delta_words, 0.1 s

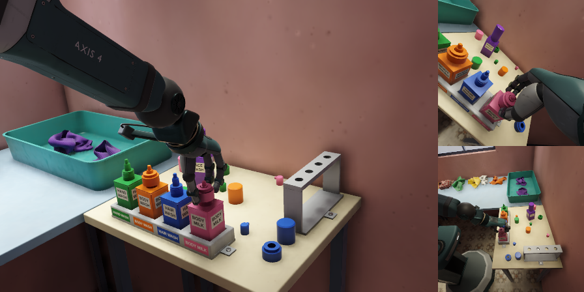R -55 351 690, -2 100 2, 55 -1 84, 37, tips 14 20 125, 25 73 125, 6 73 124. Base. Camera 1269, -3 35 93, 100 7 0

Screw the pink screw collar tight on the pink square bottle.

R left 2 down 1 tipnear 6 ccw 23 tipright 16 open 1t501499500i500500500m500500501 B500500500
